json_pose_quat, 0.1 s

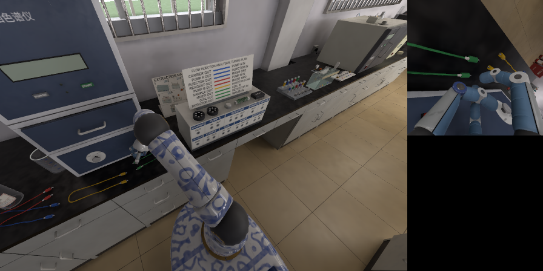R 588 206 60, -6 51 -86, -7 85 52, 26, tips 0 28 101, 15 9 133, -15 9 133. Base. Head -30 47. Camera 9 111 748, 59 -34 -73, -50 -87 0
{"arm": {"position": [0.588, 0.206, 0.060], "rotation": [0.020, 0.039, -0.963, -0.267], "gripper": 0.026, "thumb": [0.000, 0.028, 0.101], "index": [0.015, 0.009, 0.133], "middle": [-0.015, 0.009, 0.133]}, "base": [0.000, 0.000, 0.000], "head": [-0.525, 0.821]}

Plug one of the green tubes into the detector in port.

{"arm": {"position": [0.588, 0.206, 0.055], "rotation": [0.015, 0.036, -0.964, -0.265], "gripper": 0.027, "thumb": [0.000, 0.028, 0.103]}, "head": [-0.526, 0.821]}
